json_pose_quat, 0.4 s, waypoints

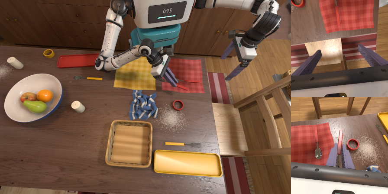R 468 -26 111, 41 54 -73, 80 -60 0, 14. L 472 249 178, 0 0 -100, -96 29 0, 128. Base. Camera 806 -286 754, -41 12 -90, 24 97 2
{"right": {"position": [0.468, -0.026, 0.111], "rotation": [0.162, -0.833, -0.416, -0.326], "gripper": 0.014}, "left": {"position": [0.472, 0.249, 0.178], "rotation": [0.002, 0.594, -0.804, 0.000], "gripper": 0.128}, "base": [0.000, 0.000, 0.000]}

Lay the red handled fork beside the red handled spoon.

{"right": {"position": [0.424, 0.082, 0.078], "rotation": [0.208, -0.764, -0.532, -0.300], "gripper": 0.010}}
